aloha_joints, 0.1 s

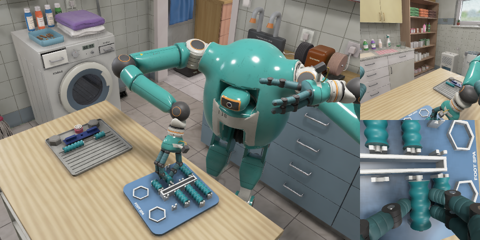R joints 92 58 -86 121 -126 71 -62, 491 -114 54, 48 6 -87, 80 -43 41, 20, tips 0 -19 145, 12 18 146, -12 19 146. L joints 47 66 14 120 110 -54 79, 444 175 453, 46 -88 -7, -89 -46 -3, 126, tips 0 75 145, 12 -74 147, -12 -74 147. Torso joints 463. Base. Camera 1205 297 855, -73 -38 -56, -47 88 3
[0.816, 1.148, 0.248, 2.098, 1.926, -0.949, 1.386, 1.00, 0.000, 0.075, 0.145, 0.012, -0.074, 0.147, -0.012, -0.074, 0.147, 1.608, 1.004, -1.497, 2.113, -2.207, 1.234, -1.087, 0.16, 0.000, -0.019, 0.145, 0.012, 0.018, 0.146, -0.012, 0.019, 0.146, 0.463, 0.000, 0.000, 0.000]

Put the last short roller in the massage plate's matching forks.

[0.816, 1.148, 0.248, 2.098, 1.926, -0.949, 1.386, 1.00, 0.000, 0.075, 0.145, 0.012, -0.074, 0.147, -0.012, -0.074, 0.147, 1.616, 0.970, -1.510, 2.086, -2.194, 1.265, -1.094, 0.04, 0.000, -0.003, 0.138, 0.012, 0.006, 0.142, -0.012, 0.005, 0.142, 0.463, 0.000, 0.000, 0.000]
